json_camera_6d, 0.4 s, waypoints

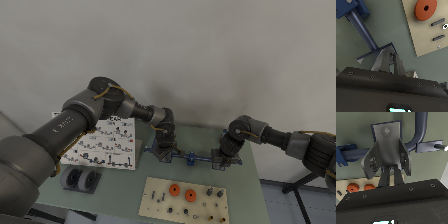R 255 264 759, 0 68 73, 100 2 -2, 12. L -12 236 788, 0 69 73, -72 51 -48, 13. Base. Camera 816, 0 -69 -73
{"right": {"position": [0.255, 0.264, 0.759], "rotation": [0.033, -0.728, 0.684, 0.999, 0.024, -0.023], "gripper": 0.012}, "left": {"position": [-0.012, 0.236, 0.788], "rotation": [0.697, 0.523, -0.490, -0.717, 0.506, -0.479], "gripper": 0.013}, "base": [0.000, 0.000, 0.000]}

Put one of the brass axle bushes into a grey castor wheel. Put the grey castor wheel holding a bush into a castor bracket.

{"right": {"position": [0.255, 0.264, 0.758], "rotation": [0.256, -0.705, 0.661, 0.967, 0.186, -0.176], "gripper": 0.000}, "left": {"position": [-0.012, 0.228, 0.778], "rotation": [0.693, 0.526, -0.493, -0.721, 0.504, -0.476], "gripper": 0.028}, "base": [0.000, 0.000, 0.000]}
